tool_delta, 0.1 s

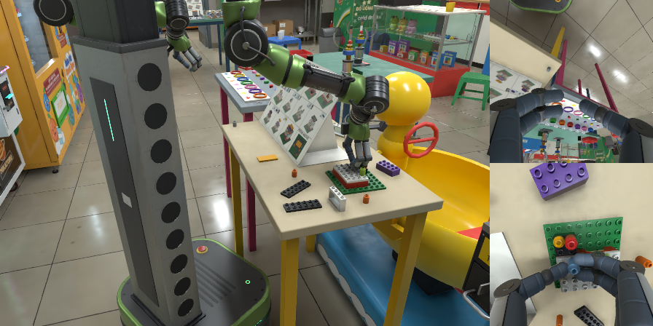R 304 504 933, 2 100 -6, 19 -6 -98, 6, tips 0 -12 129, 12 11 131, -12 11 130. L -207 299 1341, 27 91 33, -72 -4 69, 20, tips 0 19 130, 12 -18 131, -12 -18 131. Base. Camera 542, -2 46 89, 100 3 0

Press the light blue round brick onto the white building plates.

R500500499500500500499t500499500i500499500m500499500 L500500500500500500501t500501500i500500500m500500500 B500500500
